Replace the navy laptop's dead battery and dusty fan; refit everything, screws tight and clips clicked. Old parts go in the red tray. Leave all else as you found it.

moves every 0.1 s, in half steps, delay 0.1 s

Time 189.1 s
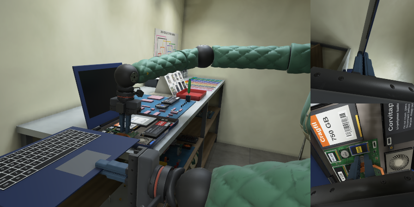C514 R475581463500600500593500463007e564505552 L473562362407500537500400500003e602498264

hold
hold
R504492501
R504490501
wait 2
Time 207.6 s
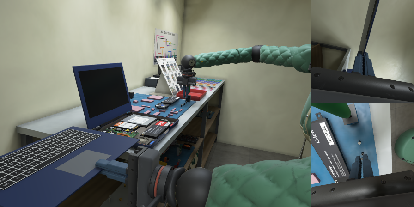C514 R550572603500600500593500463006e670499639 L473562362407500537500400500003e602499264

hold
R503510496
R503524494
R501528494
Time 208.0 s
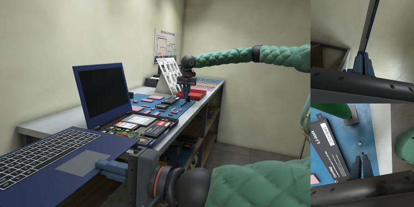C514 R550573603500600500593500463006e670499639 L473562362407500537500400500003e602499264

R501520496
R502514498
R502510500
R502506500
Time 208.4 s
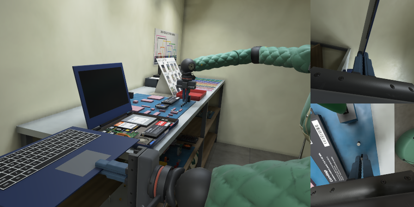C514 R550578602500600500593500463006e669501639 L473562362407500537500400500003e602499264

hold
hold
hold
R504498501500500500510
R504498501500500500509
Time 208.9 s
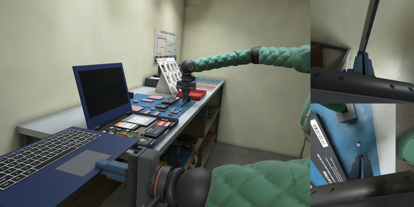C514 R550579602500600500593500463006e669501639 L473562362407500537500400500003e602499264

hold
hold
hold
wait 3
R502480500
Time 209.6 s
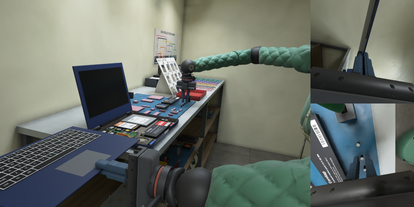C514 R550579602500600500593500463015e669501639 L473562362407500537500400500003e602499264

R501462496500500500505
R494454477
R484460451500500500509
R472476418e433490486
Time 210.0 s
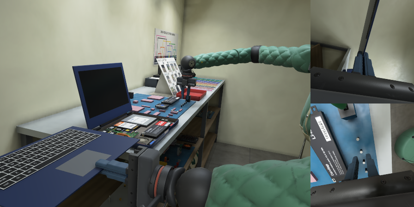C514 R549572599500600500593500463029e669500639 L473562362407500537500400500003e602499264

R462490392500500500509e414492481
R460498381e405492475
R460498379500500502510
R462498382
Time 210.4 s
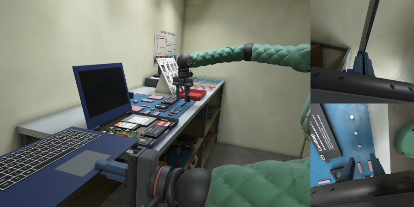C514 R541571577500600501593500463048e654497636 L473562362407500537500400500003e602499264

R462494382498500500509
R460498379498500500500e392500455
R460498381500500500510e395500451
R462498382e396498445
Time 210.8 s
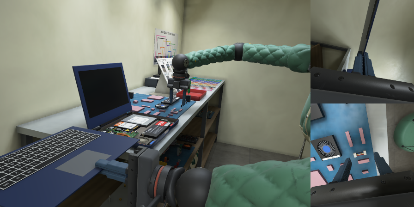C514 R533571555500600500593500463057e634497628 L473562362407500537500400500003e602499264

R460498379500500502509e395504439
R462496382e400502436
R460496379
R460498379
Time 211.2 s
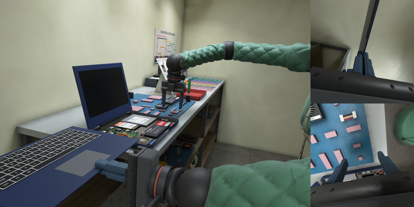C514 R524570527500600501593500463076e614496617 L473562362407500537500400500003e602498264

R460498381498500500500
R462496382
R461496384e412502410
R463496388 Le492512501
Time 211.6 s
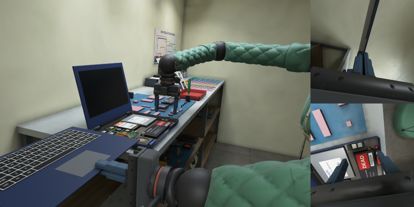C514 R515571502501600500593499463076e596498602 L473562362407500537500400500003e602498264

R468496403e431506417
R477494425 Le483498507
R486502451e464520453
R492492478 Le483498505
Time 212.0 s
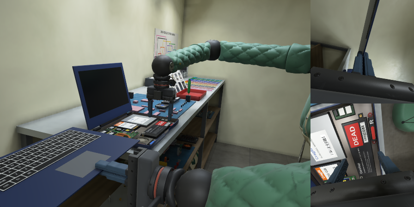C514 R508571483501600500593500463076e582497586 L473562362407500537500400500003e603500264

hold
hold
R502494500
R504502501
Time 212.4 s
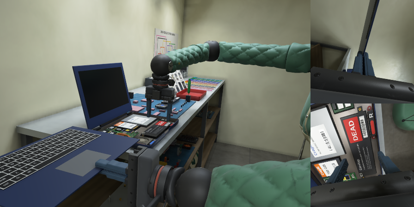C514 R507570481500600500593500463076e580498584 L473562362407500537500400500003e602499264

R504518501
R504532503
R502538502
R502534502
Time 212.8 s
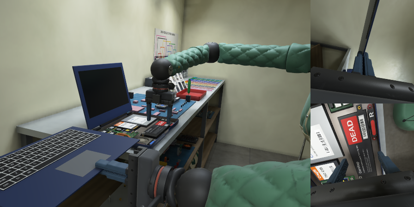C514 R508576482500600500593500463076e580500584 L473562362407500537500400500003e602499264

R502528500
R504522501
hold
R502502502
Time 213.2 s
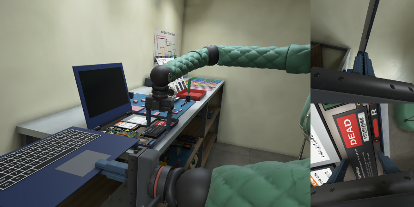C514 R508582481500600500593500463076e580504583 L473562362407500537500400500003e602499264

Re493498491
R502498502500500502460
R502496500500500502460
R504496501500500500460
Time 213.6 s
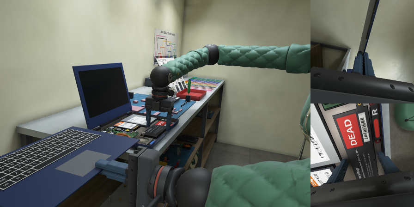C514 R507582482500600500593500463066e580503583 L473562362407500537500400500003e602499264

R504496501500500500490
R504496501500500500490
R502496500500500500490
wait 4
R504478501
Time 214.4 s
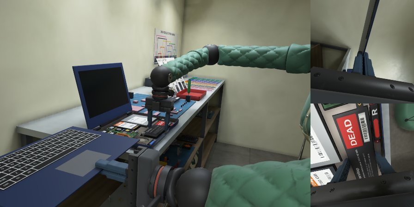C514 R507582482500600500593500463063e580503583 L473562362407500537500400500003e602499264

R504458503
R505436509
R510426524
R520434562
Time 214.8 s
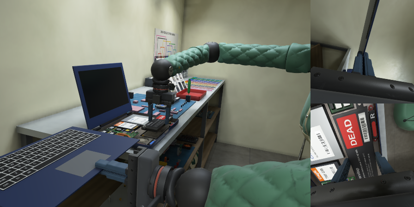C514 R508573483500600500593500463063e581500584 L473562362407500537500400500003e602499264

R529452601
R535462624
R539464627e570484573
R538466620e571484567
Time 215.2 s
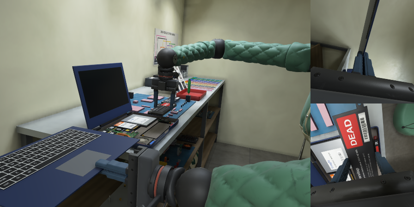C514 R514564503499600500593501463063e593495598 L473562362407500537500400500003e602499264

R538464622e579486569
R537464624e582490565
R537464624e581492559
R537464624e582496555
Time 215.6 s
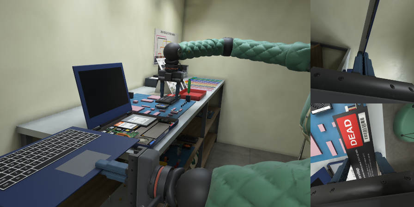C514 R521557528499600500593501463063e611491614 L473562362407500537500400500003e603499264

R537464624e581492549
R537464624
R539466625
R537464624
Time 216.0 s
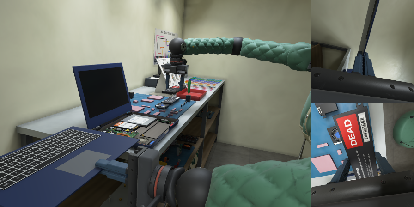C514 R528550554500600500593500463063e630489626 L473562362407500537500400500003e602499264

R536464622e572494529
R536464622e572496527
R538464622e567496522
R537468624e568498520
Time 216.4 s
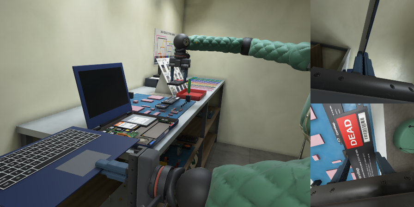C514 R536543579500600500593500463063e648488633 L473562362407500537500400500003e602499264

R538474622
R537480624
R539486627
R539492627e549506509
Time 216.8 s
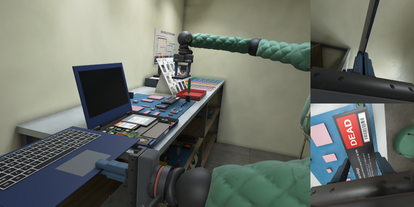C514 R543539605500600500593500463063e664489637 L473562362407500537500400500003e602499264

R538496629e541506507
R539496627e535510506
R538496629e532508506
R539502627500498500500e530508503
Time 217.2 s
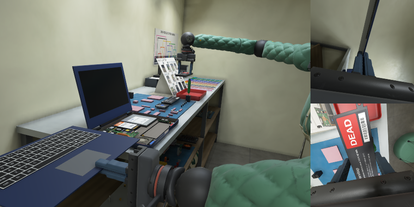C514 R551538631500600500593500463063e676491639 L473562362407500537500400500003e602499264

R539506625e522506502
R538524622
R535544616
R531574601
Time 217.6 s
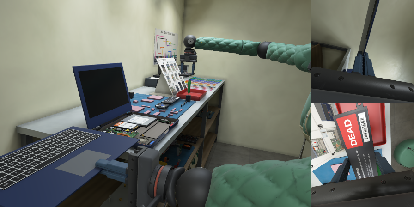C514 R558542657500600499593500464063e683492640 L473562362407500537500400500003e602499264

R526590584
R522594571
R520586560502500500500e488522500
R515564543e486514500
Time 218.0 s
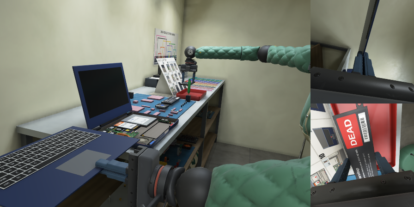C514 R563561674500600499593500464063e685498640 L473562362407500537500400500003e602499264

R509542528e484510499
R506520513
hold
hold
